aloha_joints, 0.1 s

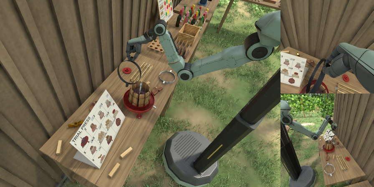R joints -30 41 105 9 -105 22, 611 394 467, -11 30 -95, 94 35 0, 0, tips 20 42 148, 21 69 150, 8 54 75, -14 52 67. Torso joints 783. Base. Camera -54 993 1158, 44 -48 -75, -67 -74 8
[-0.532, 0.717, 1.832, 0.154, -1.840, 0.384, 0.00, 0.020, 0.042, 0.148, 0.021, 0.069, 0.150, 0.008, 0.054, 0.075, -0.014, 0.052, 0.067, 0.783, 0.000, 0.000, 0.000]

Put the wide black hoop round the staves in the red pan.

[-0.593, 0.662, 1.908, 0.180, -1.828, 0.483, 0.00, 0.022, 0.059, 0.143, 0.024, 0.052, 0.144, 0.008, 0.053, 0.076, -0.014, 0.052, 0.067, 0.783, 0.000, 0.000, 0.000]
